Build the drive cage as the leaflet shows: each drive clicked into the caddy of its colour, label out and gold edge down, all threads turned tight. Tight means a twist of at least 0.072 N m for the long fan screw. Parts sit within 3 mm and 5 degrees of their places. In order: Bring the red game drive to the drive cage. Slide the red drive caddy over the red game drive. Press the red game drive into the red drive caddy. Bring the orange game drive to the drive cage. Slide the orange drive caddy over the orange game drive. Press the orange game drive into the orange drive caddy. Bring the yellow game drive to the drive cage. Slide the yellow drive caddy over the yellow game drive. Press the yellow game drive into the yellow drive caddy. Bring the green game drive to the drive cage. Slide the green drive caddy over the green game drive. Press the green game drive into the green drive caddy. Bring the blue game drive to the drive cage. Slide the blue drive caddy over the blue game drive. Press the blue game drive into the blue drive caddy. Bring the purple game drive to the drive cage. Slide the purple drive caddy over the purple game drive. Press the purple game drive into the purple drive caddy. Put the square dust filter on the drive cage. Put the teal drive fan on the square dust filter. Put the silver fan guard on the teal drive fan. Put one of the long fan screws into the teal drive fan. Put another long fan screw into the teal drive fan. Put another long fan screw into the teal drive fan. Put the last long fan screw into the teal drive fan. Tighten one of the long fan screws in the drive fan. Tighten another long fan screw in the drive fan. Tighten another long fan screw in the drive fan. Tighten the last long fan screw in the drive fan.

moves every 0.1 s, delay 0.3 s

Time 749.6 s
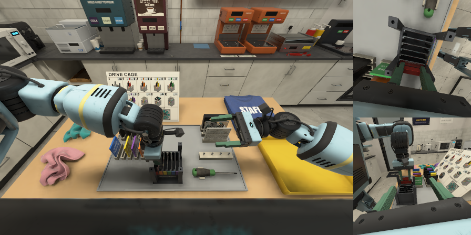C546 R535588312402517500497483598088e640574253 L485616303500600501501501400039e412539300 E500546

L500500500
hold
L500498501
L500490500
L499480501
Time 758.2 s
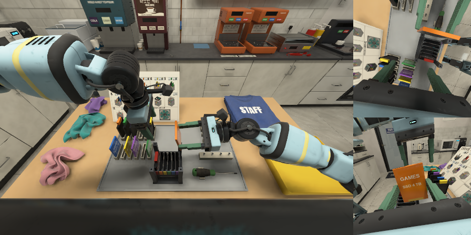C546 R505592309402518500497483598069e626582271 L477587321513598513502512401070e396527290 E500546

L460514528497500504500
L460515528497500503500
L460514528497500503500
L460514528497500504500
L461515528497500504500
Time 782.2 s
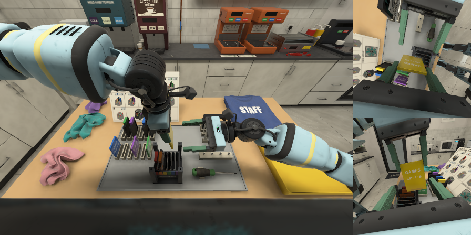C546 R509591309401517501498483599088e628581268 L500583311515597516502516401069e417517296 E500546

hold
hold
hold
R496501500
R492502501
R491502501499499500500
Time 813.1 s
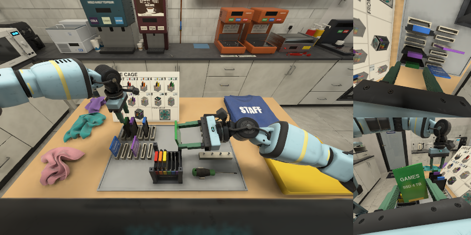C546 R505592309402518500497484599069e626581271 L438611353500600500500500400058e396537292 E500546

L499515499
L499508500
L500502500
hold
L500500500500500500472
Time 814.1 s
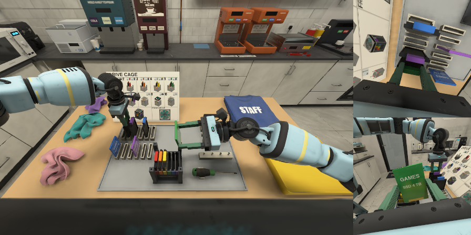C546 R505592309402518500497484599069e626581271 L438618353501600500502500400039e396541292 E500546

L500490500
L500479500
L500464500
L500453500
L500446501
L500447500e501474495
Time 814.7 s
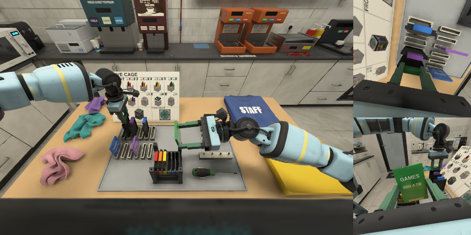C546 R505592309402518500497484599069e626581271 L438610353501600501502500400039e395537291 E500546

L503450497
L507457493501500500500
L518472483502500499500
L528488472503500497500
L535498465503500496500
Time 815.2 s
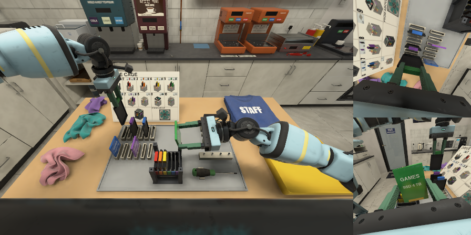C546 R505592309402518500497484599069e626581271 L441580351502600502502502400039e395524288 E500546

L537501463503500495500e495494494
L538503462504500495500e498494496
L538502462504500495500e501494498
L539502462503500495500e505493501
L539502463503500495500
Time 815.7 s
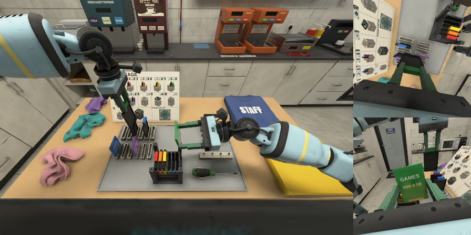C546 R505592309402518500497484599069e626581271 L461579331509599509502509400039e392520284 E500546

L539502464503500496500
L539501467503500496500
L539499475503500497500
L537497484502500498500e529488511
L528497492e524490508
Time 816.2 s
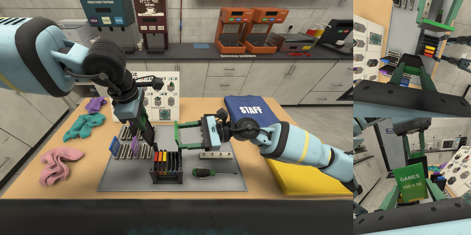C546 R505592309402518500497484599069e626581271 L481580313516598515503514401039e398516286 E500546

L518497498
L508499499
hold
L500500500
hold
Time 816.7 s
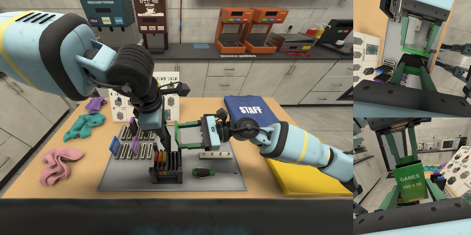C546 R505592309402518500497484599069e626581271 L494579309517597516504516401039e409512291 E500546

hold
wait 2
L508498500501501499500
L515496500502501499500
L516496500
L513497500501501500500
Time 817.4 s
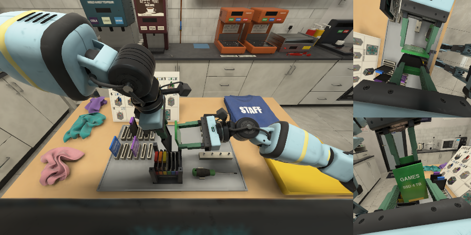C546 R505592309402518500497484599069e626581271 L494579309518597517504516401039e410512291 E500546

L510498500
L508498499
L506498499
L506499500
hold
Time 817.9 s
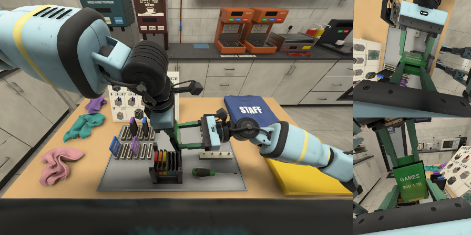C546 R505592309402518500497484599069e626581271 L502577309519597518502518402039e416511293 E500546

L501500500
hold
hold
hold
R500500500500500500531
hold
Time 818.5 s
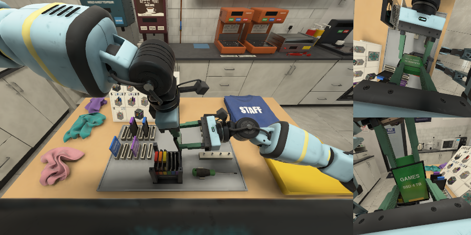C546 R505592309402518500497484599069e626581271 L504577309518597518502518402039e418511294 E500546

hold
hold
hold
hold
R499500499 L500500500500496499500
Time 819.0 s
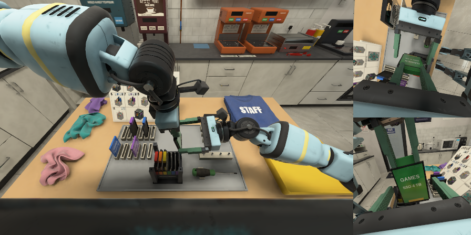C546 R505592309402518500497484599100e626581271 L504577309519597518502518402039e418511294 E500546

R497501498 L500500500498488498500
R495501497 L500499500496478496500e502493497
R495501497 L500499500494466494500
R497501497 L500500500493459492500
L500500500492456492500
L500499500492456492500e502492496
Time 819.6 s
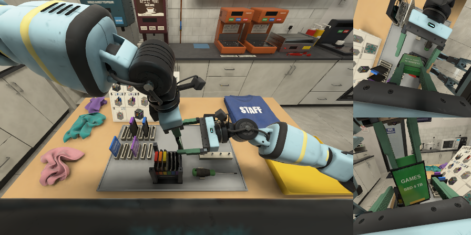C546 R503592308402518500497484599100e625581272 L504576309518597518536511407039e418508293 E500546

L500500500492456492500
L500500500493457492500e503490495
R499501500 L500500500493461493500
L500499500494469494500
L500499500496480496500
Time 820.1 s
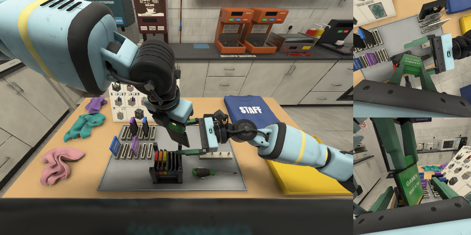C546 R503593308402518500497484599100e625581272 L504577309518597519593489464039e420505291 E500546

R500500500500500500460 L500500500498489498500
R499500500500500500460
R498501500500500500460
R498500500500500500460
R499500500500500500460
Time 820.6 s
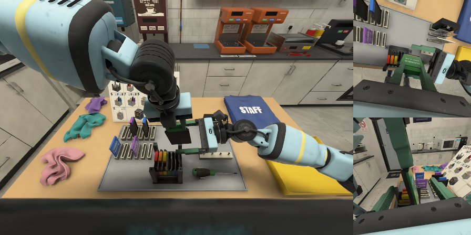C546 R503593308402518500497484599078e625581272 L504577309518597518598482499039e420503290 E500546

R500500500500500500460
R501500500500500500466
hold
hold
hold
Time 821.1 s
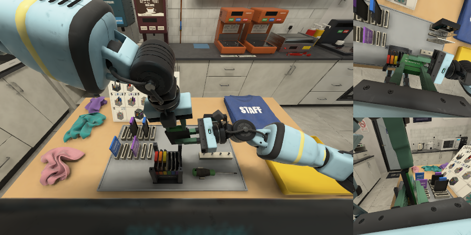C546 R502593308402518500497484599010e624581272 L504577309518597518598481499039e420503290 E500546

hold
hold
hold
L499500500501501500500
hold
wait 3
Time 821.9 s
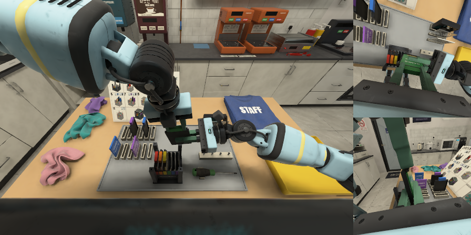C546 R502593308402519501497483599008e625581272 L504577309519597518598481499039e420503290 E500546

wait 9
R500500499499499500517
hold
R500500500
hold
R500500500500500501540
R506499500500500501540
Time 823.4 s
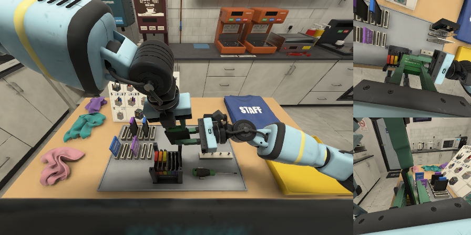C546 R502593308402519500497484599025e625581273 L504577309519597519598481498039e420503290 E500546

R513498501500500500540 L500499500500499500500
R525496503501500500534
R537495504 L501500500500500500500
R544495505 L501500500501506501500
R545494505500501501500 L500500500503514503500
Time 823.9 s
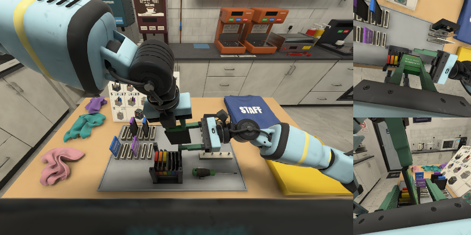C546 R508592309402518500497483599083e628581268 L504577309518597519598481499039e420503290 E500546

R540494505e518488478 L500500500505526505500e499502501
R534495504e514487484 L500499500506537507500
R525496503 L500499500507543508500
R516498502 L500500500508544508500
R507500501 L500500500508544508500
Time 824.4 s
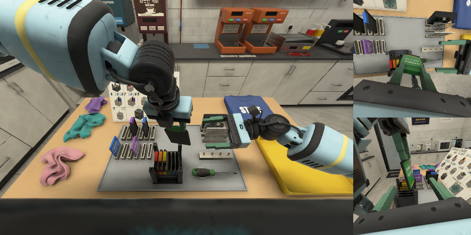C546 R531589311402517501498483599088e638575255 L504576309518597519592490461039e420504291 E500546

L500500500508544508500e498507503
L500500500507542507500
R500500500 L500499500507537507500
R500500500 L500500500505527505500
L500500499503518503500
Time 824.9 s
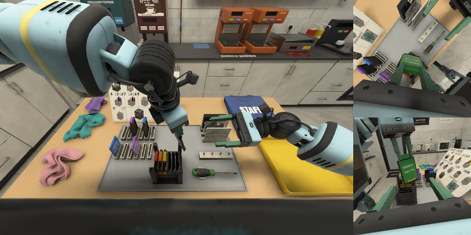C546 R535588312402517501498483599088e640574253 L504577309519597518532512406039e418509293 E500546

L498501499500509503500
L497502497498502504500
L494504494494500506500e507498501
L491506491492500509500e508499502
L491507491492499509500e509501503
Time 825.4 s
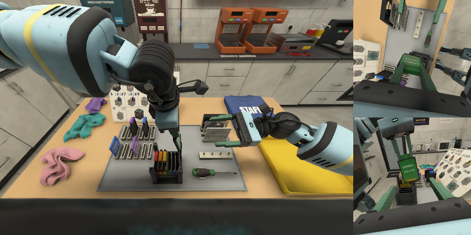C546 R535588312402517501498483599088e640574253 L503577308516597516502516401039e419511294 E500546

L492506492492499508500e508501503
L493505494494500506500
L496502496496500504500
L498500498
hold
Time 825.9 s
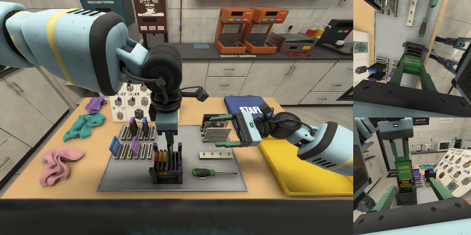C546 R535588311402517501498483599088e640574253 L498580303501600501501501400039e422511295 E500546

hold
hold
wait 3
L500505500
L500512500
L500518500
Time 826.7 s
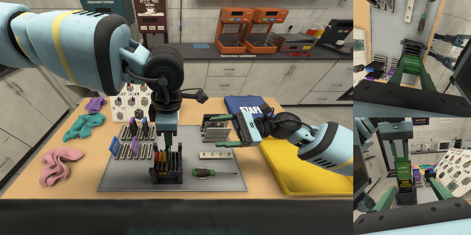C546 R535588311402517501498483599088e640574253 L498580303500600500501500400039e423511295 E500546

L500521500
L499522499
L499520499
L500515500
L500511500
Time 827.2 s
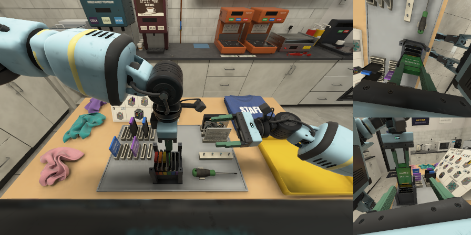C546 R535588311402517501498483599088e640574253 L498590303500600500502500400039e424516297 E500546

L501508500
L500506500
L500504500
hold
hold
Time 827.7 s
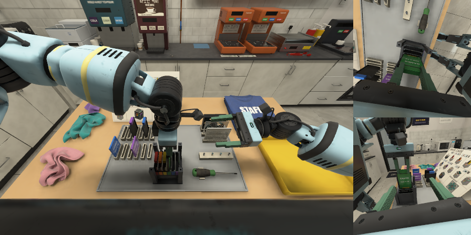C546 R535588311402517501498483599088e640574253 L498597303500600500502500400039e424519299 E500546

hold
L500507500
L500514500e502505502
L500521500e503508503
L500525500e504512504
L500527499e504514505
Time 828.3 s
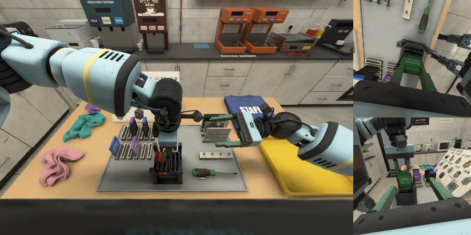C546 R535588311402517501498483599088e640574253 L498599303500600500502500400039e425521300 E500546

L500523500e503512504
L500517500e502510503
L500511500e502506502
L501509500e501506502
L501507500e501504501
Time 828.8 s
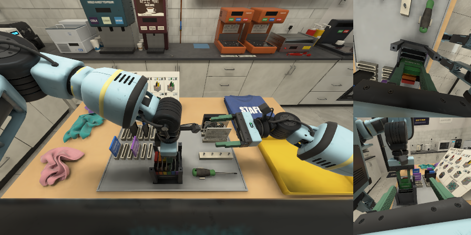C546 R535588312402517501498483599088e640574253 L498613303500600500502500400039e427528302 E500546

Le500501500
hold
hold
hold
L501501500499500499511
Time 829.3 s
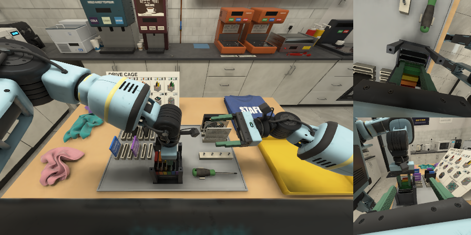C546 R535588312402517501498483599088e640574253 L498616304500600501502501400039e428530303 E500546

hold
L500501500500500500500
hold
L499498499
L499491500
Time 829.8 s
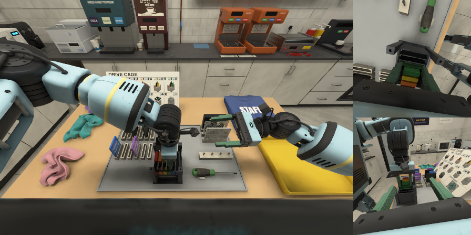C546 R535588312402517501498483599088e640574253 L498617304501600500502500400050e428530303 E500546

L499483501
L496474502
L488469504
L473479508
L459494512500500500536e462494487
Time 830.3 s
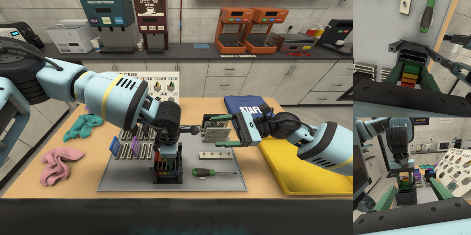C546 R535588312402517501498483599088e640574253 L497609304501600500502500400050e425526301 E500546

L453501515
L453502515
L453502515499501501500
L453502515
L452502515
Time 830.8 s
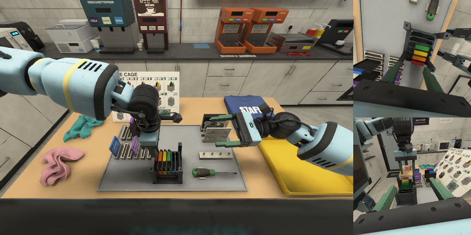C546 R535588312402517501498483599088e640574253 L478604309501600501502501400074e405524293 E500546

L452502515e468504477
L452502515e471504477
L453503516e474506478
L457507514
L462509513
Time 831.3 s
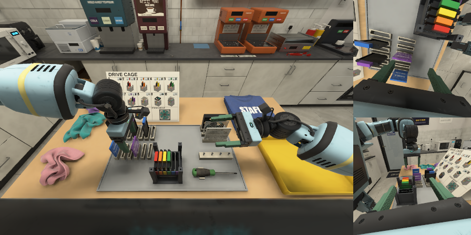C546 R535588312402517501498483599088e640574253 L452606318501600500501500400086e385527281 E500546

L471517509
L482522506
L492519503
L498514501
L500507500
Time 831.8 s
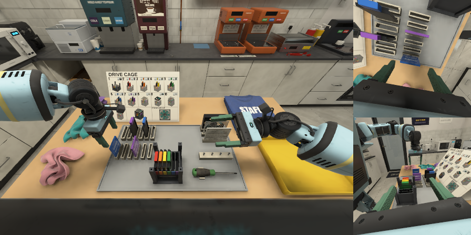C546 R535588312402517501498483599088e640574253 L431612324500600500501500400086e377533274 E500546

hold
L500500500
hold
hold
L500505500
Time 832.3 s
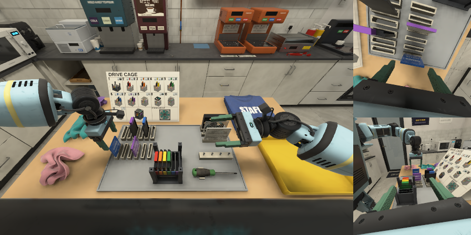C546 R535588312402517501498483599088e640574253 L430617324500600500501500400086e377535275 E500546

L500510500
L500515500
L500517499500499500500
L500514500e502503503
L500509500e502500502
hold
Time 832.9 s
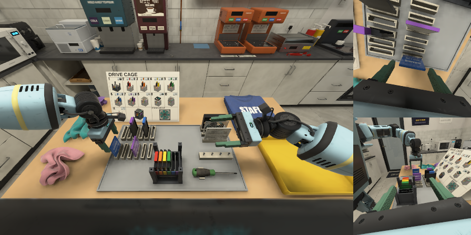C546 R535588312402517501498483599088e640574253 L429623324500600500502500400086e378538276 E500546

hold
hold
L500500500500500500474
hold
hold
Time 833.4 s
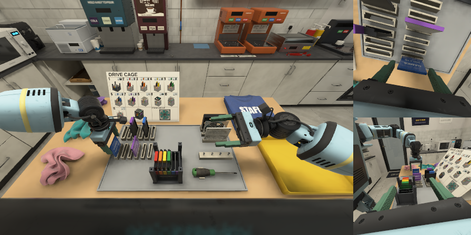C546 R535588312402517501498483599088e640574253 L429625324500600500502500400086e379538277 E500546

hold
hold
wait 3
R492501499 L500490500
R484502499 L500478500
R477503498 L499463500
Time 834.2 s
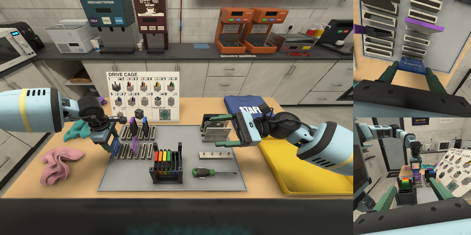C546 R535588312402517501498483599088e640574253 L429625324500600500502500400069e379538277 E500546

R472504497 L499452500
R470503497 L500446501e497478490
R470503497 L501447500e498479491
R471503497 L505451499500500500500e501481494
R472503498 L511457498e504483498
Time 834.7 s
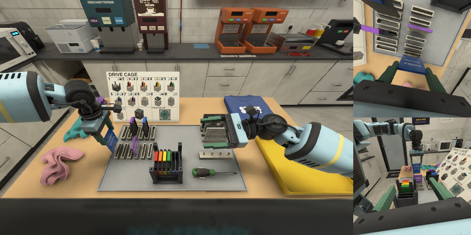C546 R522590311401517501498483599088e635578260 L429604325500600501502501400069e376530272 E500546

R478502498 L525470495502500499500e509484504
R486502499 L539486493503500497500e514487511
R494501499 L549494491503500497500
L553497489503500496500
L554498489504500496500
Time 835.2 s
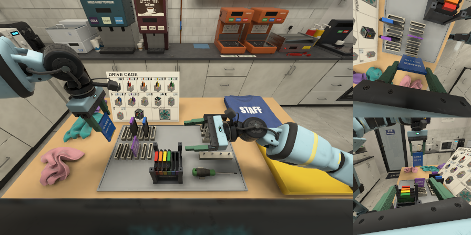C546 R509591309401517501498483599088e629581268 L440584322502600503502503400069e380520272 E500546

R500500500 L553499489504500496500e529489520
L553499489504501496500e532489520
L554499489504501496500e535488519
L554500489503500496500e537490519
L553497490503500496500e539491517
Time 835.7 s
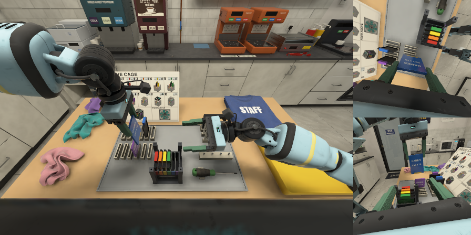C546 R509591309401517501498483599088e628581268 L470583316509599510502510401069e395515284 E500546

L549499491503500496500e538492514
L544498492504501496500
L532499493
L519500496501500498500
L509499499
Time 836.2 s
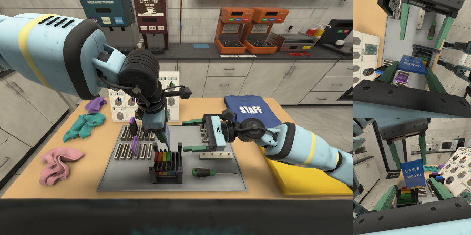C546 R509591309401517501498483599088e628581268 L500582310516597517502516401069e416509292 E500546

hold
hold
hold
hold
R496501501
R491502501500499499500
